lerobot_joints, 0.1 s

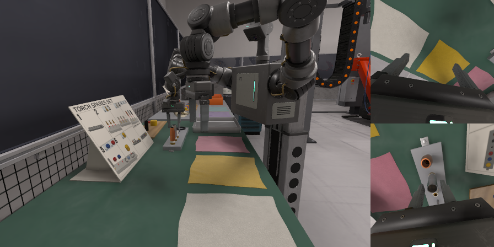R joints 114 6 -111 98 -68 21 -70, 506 -56 104, 0 0 -100, 95 -32 0, 40. L joints -40 139 44 101 -74 33 140, 504 384 216, 0 0 -100, 0 -100 0, 110. Torso joints 676. Base. Camera 667 945 349, -21 -95 -23, -97 22 -3
{"right_j1.pos": 113.8, "right_j2.pos": 6.5, "right_j3.pos": -111.4, "right_j4.pos": 97.8, "right_j5.pos": -68.2, "right_j6.pos": 20.9, "right_j7.pos": -70.3, "right_grip.pos": 36, "left_j1.pos": -40.5, "left_j2.pos": 139.3, "left_j3.pos": 44.4, "left_j4.pos": 101.2, "left_j5.pos": -74.3, "left_j6.pos": 32.9, "left_j7.pos": 140.3, "left_grip.pos": 100, "t1.pos": 675.9, "forward.pos": 0.0, "left.pos": 0.0, "turn_left.pos": 0.0}

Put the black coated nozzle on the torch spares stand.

{"right_j1.pos": 116.6, "right_j2.pos": 6.9, "right_j3.pos": -110.2, "right_j4.pos": 97.3, "right_j5.pos": -69.8, "right_j6.pos": 24.1, "right_j7.pos": -71.3, "right_grip.pos": 36, "left_j1.pos": -40.5, "left_j2.pos": 139.4, "left_j3.pos": 44.4, "left_j4.pos": 101.2, "left_j5.pos": -74.3, "left_j6.pos": 32.9, "left_j7.pos": 140.3, "left_grip.pos": 100, "t1.pos": 675.8, "forward.pos": 0.0, "left.pos": 0.0, "turn_left.pos": 0.0}
